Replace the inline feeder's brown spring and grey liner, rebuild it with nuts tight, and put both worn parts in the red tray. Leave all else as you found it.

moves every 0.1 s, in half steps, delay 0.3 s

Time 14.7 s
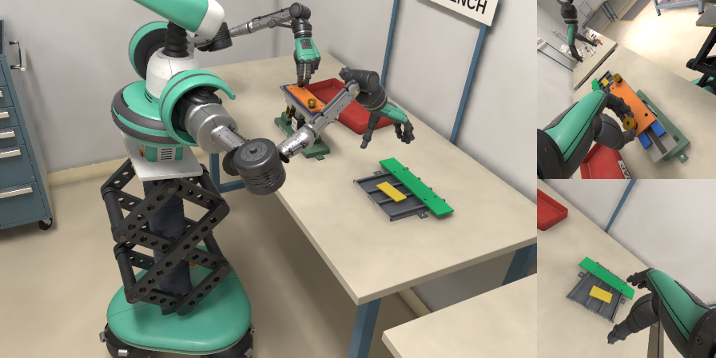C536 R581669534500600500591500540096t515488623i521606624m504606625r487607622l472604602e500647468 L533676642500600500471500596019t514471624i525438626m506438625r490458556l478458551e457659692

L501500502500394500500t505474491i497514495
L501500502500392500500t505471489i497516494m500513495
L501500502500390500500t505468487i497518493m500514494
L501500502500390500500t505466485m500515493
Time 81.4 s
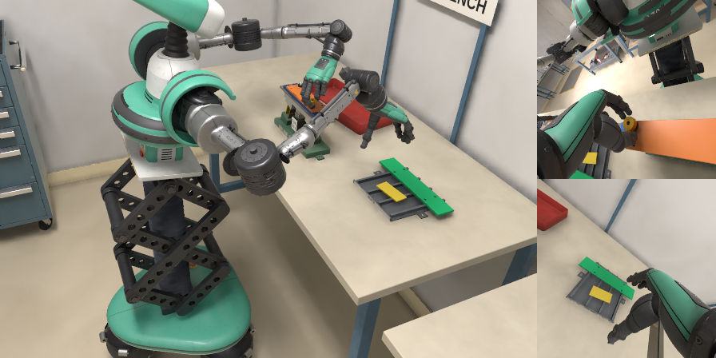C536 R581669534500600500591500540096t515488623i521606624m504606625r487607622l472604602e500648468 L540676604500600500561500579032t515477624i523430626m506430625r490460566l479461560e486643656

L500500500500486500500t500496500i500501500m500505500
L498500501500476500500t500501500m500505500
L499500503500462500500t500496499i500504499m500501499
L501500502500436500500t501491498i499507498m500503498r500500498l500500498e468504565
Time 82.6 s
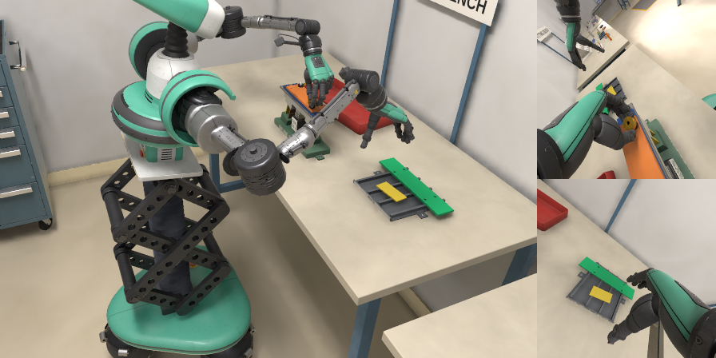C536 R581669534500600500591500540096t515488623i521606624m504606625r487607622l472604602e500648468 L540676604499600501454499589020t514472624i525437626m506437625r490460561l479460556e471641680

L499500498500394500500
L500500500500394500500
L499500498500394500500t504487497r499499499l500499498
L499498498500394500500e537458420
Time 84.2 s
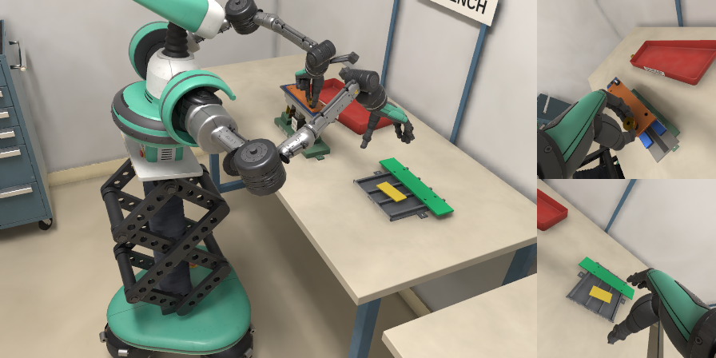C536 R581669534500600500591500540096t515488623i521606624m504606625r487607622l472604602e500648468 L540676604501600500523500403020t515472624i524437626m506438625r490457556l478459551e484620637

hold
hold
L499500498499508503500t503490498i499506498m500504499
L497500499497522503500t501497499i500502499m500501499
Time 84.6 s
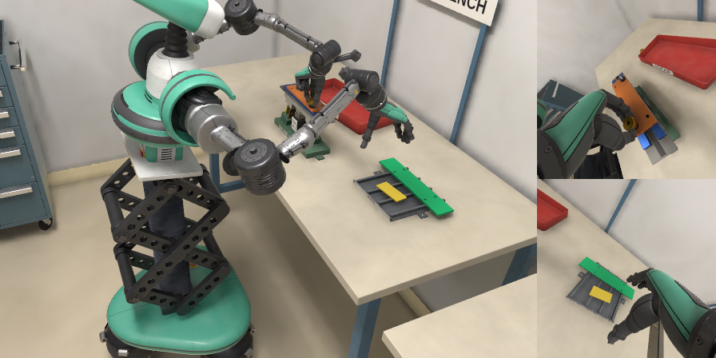C536 R581669534500600500591500540096t515488623i521606624m504606625r487607622l472604602e500648468 L540675604501600500532500405020t516472624i524437626m506438625r490457556l478459551e484619633

L497500499498554505500t500501500i500499500m500499500e499508545
L499500498499586503500t499501500i500499500m500498500
L499500498500604500500t499502500i500499500m500498500e487498580
L499498498500610500500t499503500i500498500m500498500
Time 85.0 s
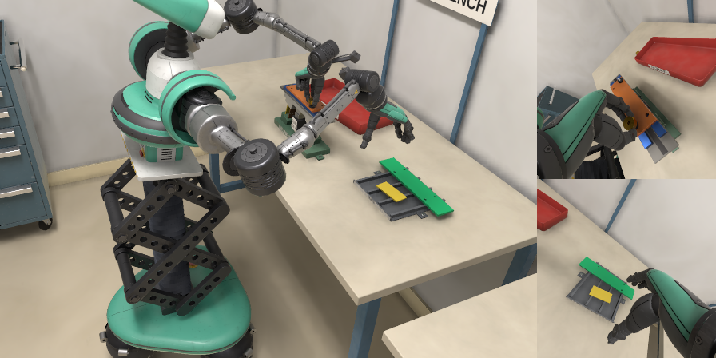C536 R581669534500600500591500540096t515488623i521606624m504606625r487607622l472604602e500648468 L540675604500600500521500402021t516473624i524436626m506437625r490457556l478459551e484619634

L497498499500608500500t500505500i500494500m500494500r500501501l500501501
L497498499500608500500t500503500m500493500r500501502l501502503
L500498500500608500500t500501500m500495500r500502506l501502505
L501500502501608502500m500499500r500501504
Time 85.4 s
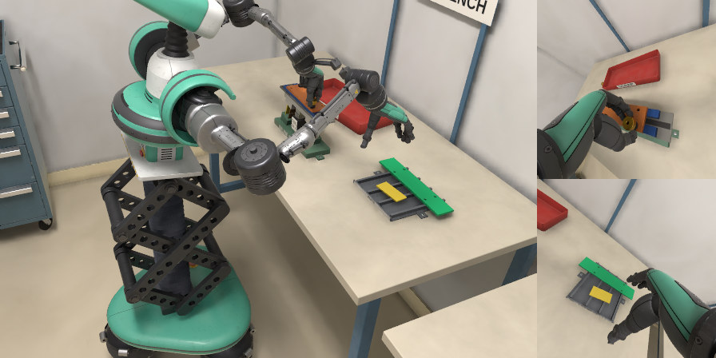C536 R581669534500600500591500541096t515488623i521606624m504606625r487607622l472604602e500647468 L540676604499600500450500413027t516475624i524433626m506434625r490457556l478459551e481619650

L498502501501608502500i499500499r500503504
L498502501498608501500r500502503l500500502
L500502500498608501500r500501503
L500502500499608503500r500500502l500500502
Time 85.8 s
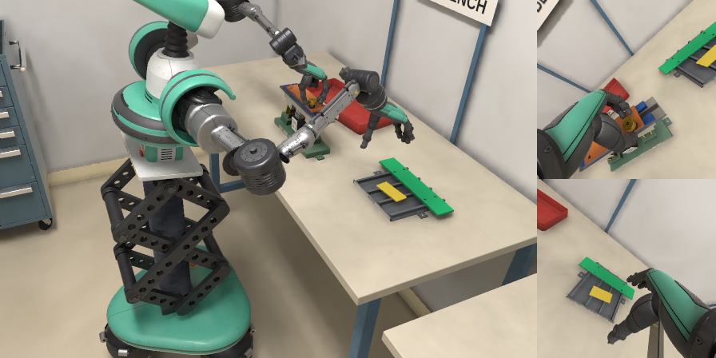C536 R581669534500600500591500540096t515488623i521606624m504606625r487607622l472604602e500647468 L540675603499600501404500473034t516477624i524429626m506429625r490459561l479461556e474621668

L502502499499606503500r500500502l500500502e488548530
L502500499498604501500t499500500r500500502
L502500499498606501500r500499501
L500500500499608503500r500499501l500500501
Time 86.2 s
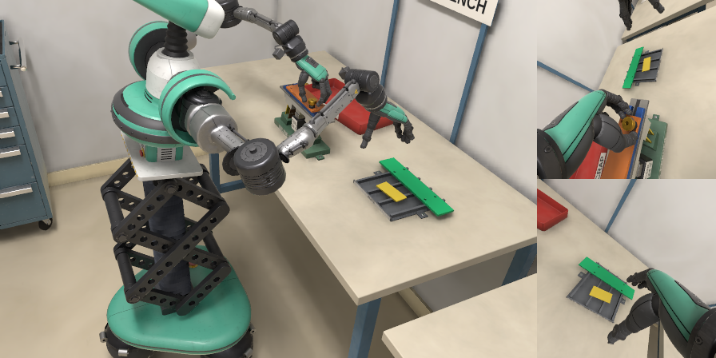C536 R581669534500600500591500540096t515488623i521606624m504606625r487607622l472604602e500647468 L539676603500600502412499548033t516477624i523429625m506429625r490461564l479461558e467631681

L500500500499610503500
L500500500498610501500e553526436
L499500498500610500500e553504423
L499500498500608500500
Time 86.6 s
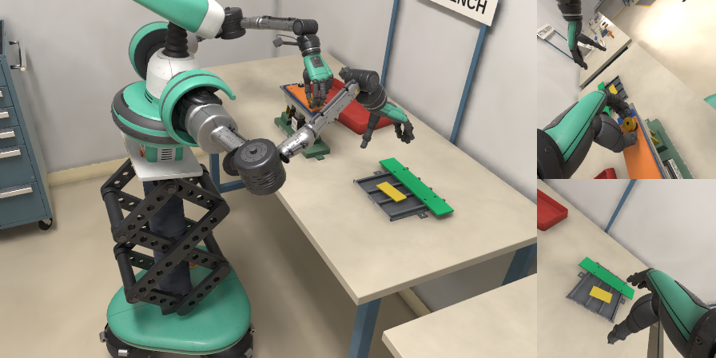C536 R581669534500600500591500540096t515488623i521606624m504606625r487607622l472604602e500648468 L540676604500600501468499595033t515477624i523429625m506429625r490460566l478461559e471642680

L499500498500588500500e541488419
L500498500500564500500
L499498503502534499500
hold
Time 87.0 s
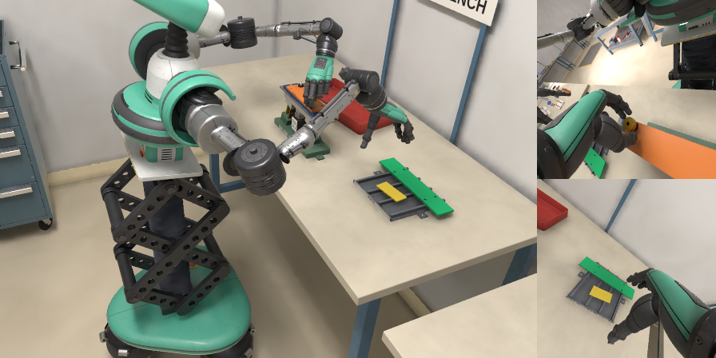C536 R581669534500600500591500540096t515488623i521606624m504606625r487607622l472604602e500648468 L540676603501600499542500591033t515477624i523429625m506429625r490460566l478461560e482645666

L498500501502502499500
hold
Lt500499500i500501500m500502500
Lt500496500i500504500m500505500
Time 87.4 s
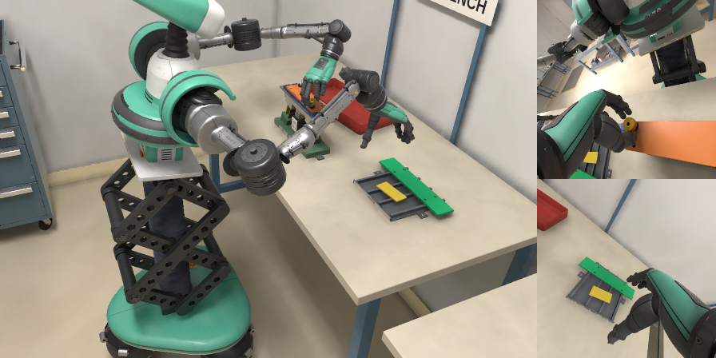C536 R581669534500600500591500541096t515488623i521606624m504606625r487607622l472604602e500648468 L540676603501600499561500580033t515477624i523429625m506429625r490460566l478461560e485643657

L501498502501498502500m500505500
Lt500496500i500504500m500505500
L501500502503496501500t500502500i500504500m500505500
L500500500503492501500i500504500m500505500
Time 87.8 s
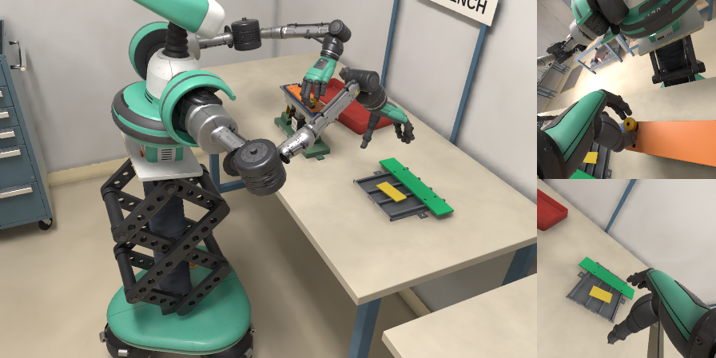C536 R581669534500600500591500540096t515488623i521606624m504606625r487607622l472604602e500648468 L540676603501600500561500579029t515475624i523431625m506432625r490460566l478461560e485643657

L500498500500488500500i500504500m500500499
L501498502500478500500t500501500i500504500m500500499
L501500502500464500500t500498500i500499500m500502499
L501500502500438500500t501493499i500502499m500505499r500500499l501500499
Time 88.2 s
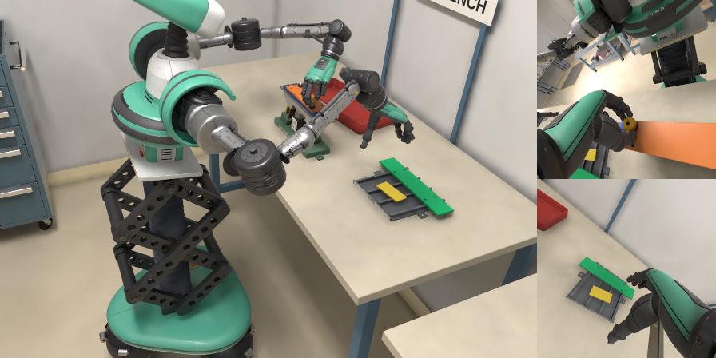C536 R581669534500600500591500540096t515488623i521606624m504606625r487607622l472604602e500648468 L540676603500600501557499582025t515476624i523436625m506437626r490460566l478461560e485643657

L501500502499412498500t501489498i499504498m500507498r500500497l501500497e456500582
L501500502499398498500t501488497i499506498m499507497
L499500503499396498500m499507498r500500497l501500497e443476576
L498500501497394499500i499506499m499508498r500500497l501500497
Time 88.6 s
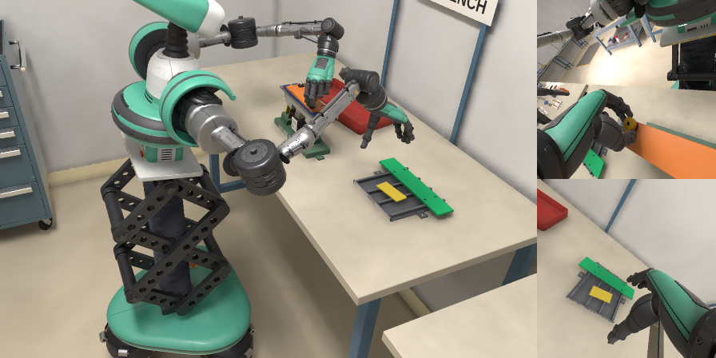C536 R581669534500600500591500540096t515488623i521606624m504606625r487607622l472604602e500648468 L540676604499600501527499596022t515474624i524436625m507437625r490460566l479461559e482644664

L500500500498394501500
L500500500500394500500m500508497r500500497l500500498e462440525
L498500501500394500500r499500497l500500498
L498500501499394498500
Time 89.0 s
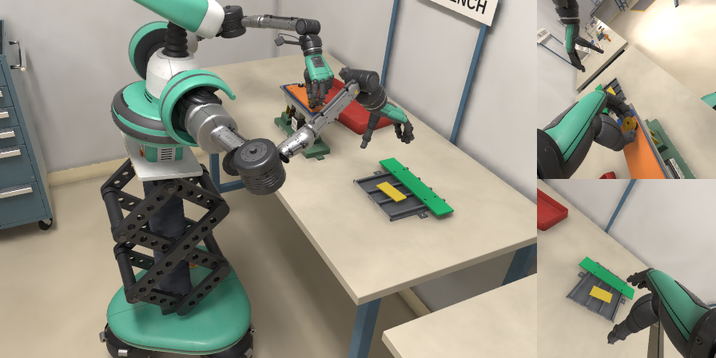C536 R581669534500600500591500540096t515488623i521606624m504606625r487607622l472604602e500647468 L540676604499600501455499589020t515473624i524437625m506438625r491460561l480461555e471640680

L498500501499394498500e503434467
L498500501502394499500r500499498l500499499
L498500501502394499500
L498498501502394499500e536458423
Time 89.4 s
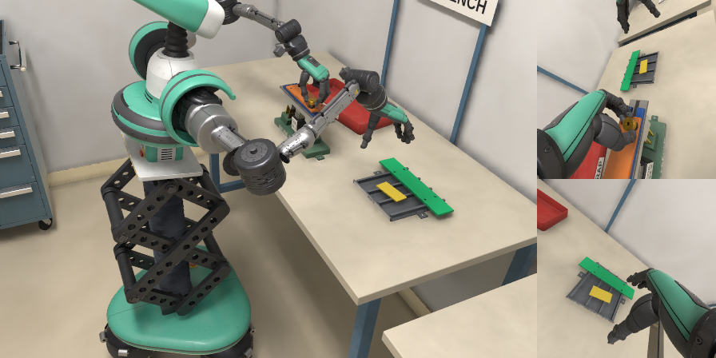C536 R581669534500600500591500540096t515488623i521606624m504606625r487607622l472604602e500647468 L540676604499600499406499535020t515473624i523437625m506438625r490460558l479461553e466628682

L498498501502394499500r500498499l500499499
L498498501503394501500e540476406
L499498498503396501500
L499498498503396501500
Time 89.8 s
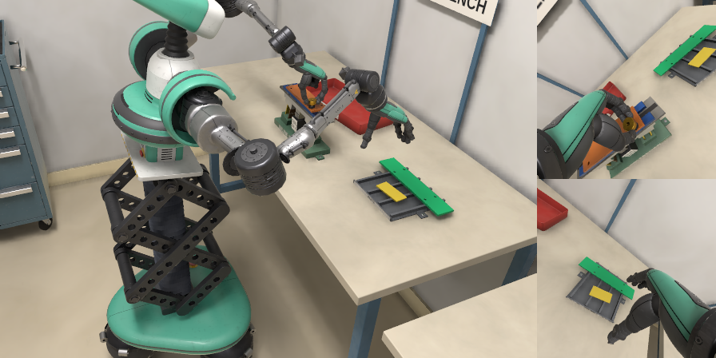C536 R581669534500600500591500540096t515488623i521606624m504606625r487607622l472604602e500648468 L540675604500600498407499462020t515473624i523437625m506438625r490460557l479460552e471618670

L499498498502394499500r499499499e541528419
L499498498500394500500
L499498498501398502500e526526425
L499498498501416502500e510500428
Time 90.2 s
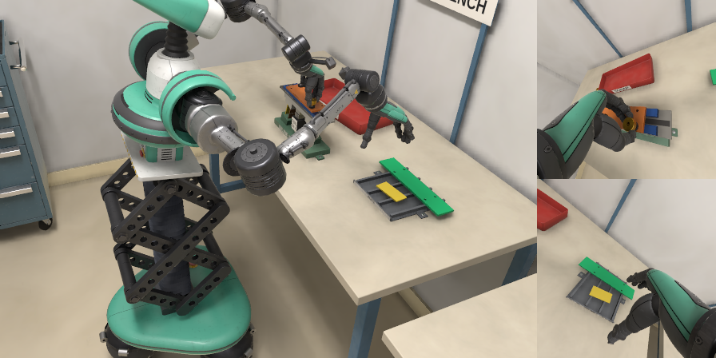C536 R581669534500600500591500540096t515488623i521606624m504606625r487607622l472604602e500648468 L540675604501600499457499410020t514473624i523438625m506438625r490458556l478459551e479616652

L499498496500438500500e501490444
L499498498500464500500
L499498498
hold
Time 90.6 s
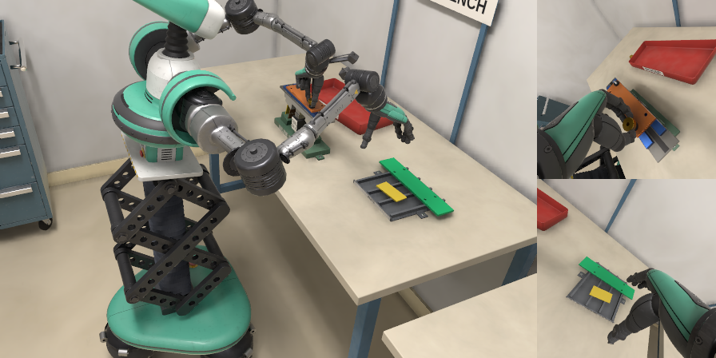C536 R581669534500600500591500540096t515488623i521606624m504606625r487607622l472604602e500648468 L540675604501600500521500402020t514473624i523438625m506438625r490457556l478459551e484620638

Lt502491498i499504498m500507497l500499500
Lt502492499i499504499m500506498
L499498498500508500500t501497499i500501499m500502499l501500500
L499498498501518502500t500501500i500500501m500499500l500501500
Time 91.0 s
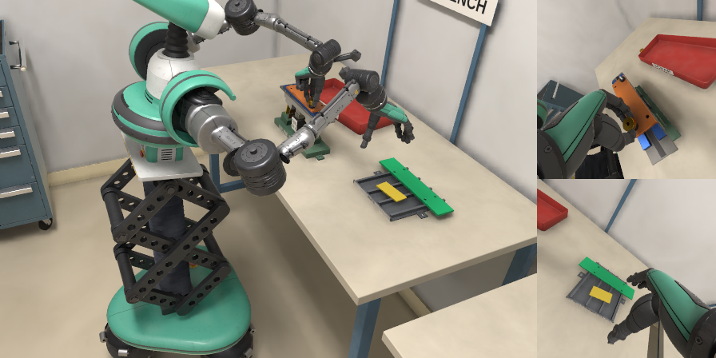C536 R581669534500600500591500540096t515488623i521606624m504606625r487607622l472604602e500648468 L540675604501600500531500405020t514473624i523438625m506438625r490457556l478459551e484620634

L499500498501550502500i500499500m500499500e500502534
L499500498501584502500t499502500i500499500m500499500e494504566
L500498500500604500500t499503500i500498500m500498500
L500498500500608500500t499504500i500497500m500496500e477494587
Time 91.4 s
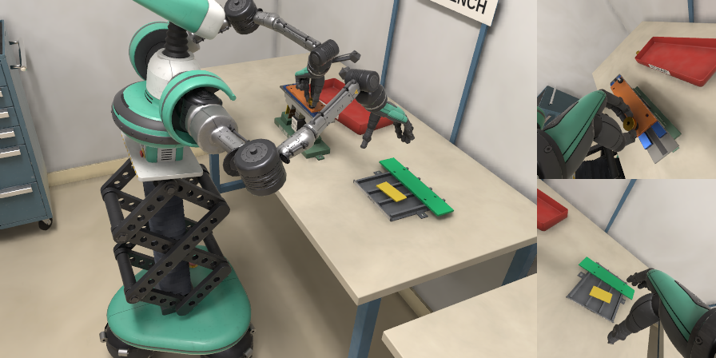C536 R581669534500600500591500540096t515488623i521606624m504606625r487607622l472604602e500648468 L540675604500600500522500403023t515474624i524436626m506437626r489457556l478459551e484619634

L500498500500608500500t500502500m500496499
L500500500500608500500t500499500i500497500r500501501l501500501
L500500500500608500500t501499501i500497500m500496500r500501504l501501504
L498500501500608500500t501500500m500497500l501501503
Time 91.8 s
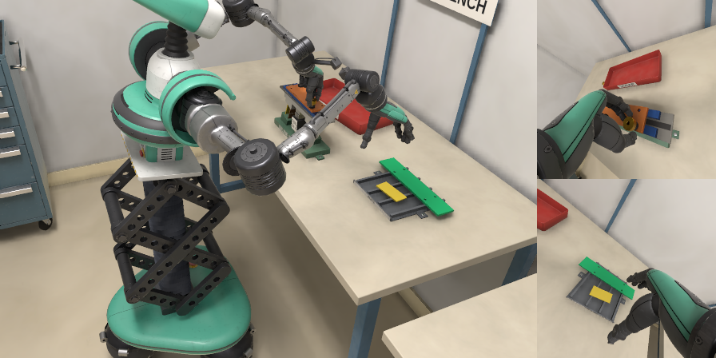C536 R581669534500600500591500540096t515488623i521606624m504606625r487607622l472604602e500648468 L540675604500600500451500413029t514477624i524433626m506433626r489457556l477459551e481618649

L498500501498608501500r500501506l501501505
L501500502499608503500t500501500l501501504
L501502502499608503500r500500504l501501504e466544564
L500502500498608501500r500500502
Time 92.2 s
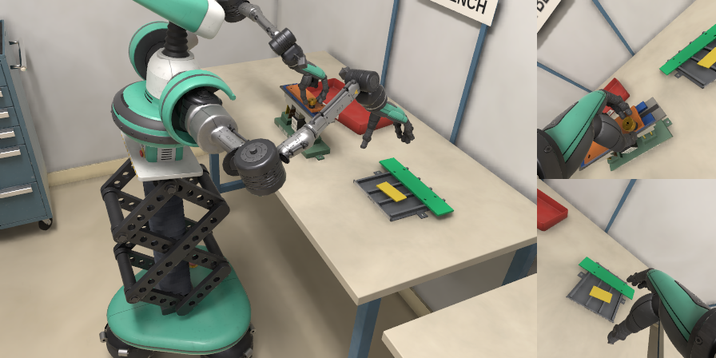C536 R581669534500600500591500540096t515488623i521606624m504606625r487607622l472604602e500648468 L540675603500600501404500472032t515477624i524429626m506429625r490458559l478460554e474621668

L502500499498606501500r500500502l500500502
L503502501498604501500
L503502501498606501500
L500500500499608503500r500501501
